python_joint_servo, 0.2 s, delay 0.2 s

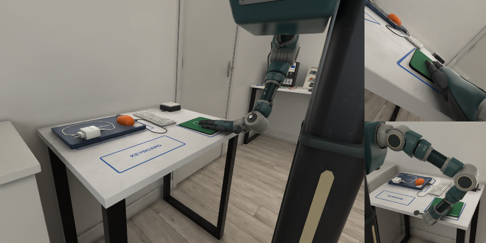R joints 1 67 -86 103 -65 -69 140, 273 -313 699, 44 -7 -90, 89 -13 45, 29, tips 54 104 76, 26 143 97, 4 153 102, -17 144 99, -40 123 85. Torso joints 750. Base. Camera -39 430 1027, 53 -80 -30, -82 -56 5
arm.servo_j([0.017, 1.162, -1.494, 1.792, -1.129, -1.208, 2.441])
arm.gripper.move(0.029)
arm.move_thumb(0.054, 0.104, 0.076)
arm.move_index(0.026, 0.143, 0.097)
arm.move_middle(0.004, 0.153, 0.102)
arm.move_ring(-0.017, 0.144, 0.099)
arm.move_little(-0.040, 0.123, 0.085)
torso.move(0.750)
base.move(0.000, 0.000, 0.000)

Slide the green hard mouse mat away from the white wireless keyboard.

arm.servo_j([0.015, 1.164, -1.496, 1.795, -1.114, -1.193, 2.437])
arm.gripper.move(0.028)
arm.move_thumb(0.057, 0.103, 0.074)
arm.move_index(0.027, 0.141, 0.099)
arm.move_middle(0.004, 0.150, 0.106)
arm.move_ring(-0.017, 0.144, 0.096)
arm.move_little(-0.040, 0.122, 0.086)
